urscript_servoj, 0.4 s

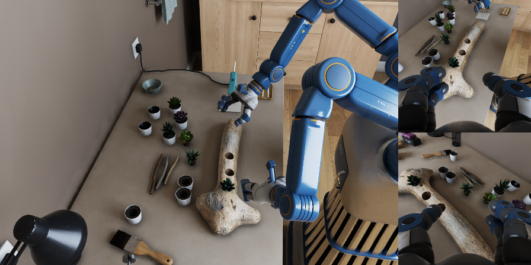R joints 23 49 19 108 127 17 -102, 588 -94 195, 62 54 -57, 69 -72 6, 72, tips 0 -48 116, 15 47 117, -15 47 117. L joints -19 66 -75 113 97 96 -69, 463 241 216, 40 -69 -60, -88 -48 -4, 56, tips 0 40 116, 16 -38 117, -15 -39 117. Torso joints 220. Camera 495 864 1027, 16 -70 -69, -98 -18 -5
servoj([0.4050, 0.8586, 0.3254, 1.8927, 2.2106, 0.2990, -1.7821]) # right
rq_move(94) # right
set_thumb([0.000, -0.048, 0.116]) # right
set_index([0.015, 0.047, 0.117]) # right
set_middle([-0.015, 0.047, 0.117]) # right
servoj([-0.3231, 1.1564, -1.3147, 1.9803, 1.6962, 1.6746, -1.2085]) # left
rq_move(130) # left
set_thumb([0.000, 0.040, 0.116]) # left
set_index([0.016, -0.038, 0.117]) # left
set_middle([-0.015, -0.039, 0.117]) # left
set_torso([0.220])

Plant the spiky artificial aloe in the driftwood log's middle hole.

servoj([0.0252, 1.0527, 0.0225, 1.7391, 2.7450, 0.5144, -1.9442]) # right
rq_move(90) # right
set_thumb([0.000, -0.049, 0.116]) # right
set_index([0.015, 0.048, 0.117]) # right
set_middle([-0.015, 0.048, 0.117]) # right
servoj([-0.3162, 1.1303, -1.3289, 1.9971, 1.6607, 1.6808, -1.2250]) # left
rq_move(129) # left
set_thumb([0.000, 0.041, 0.116]) # left
set_index([0.015, -0.038, 0.117]) # left
set_torso([0.219])
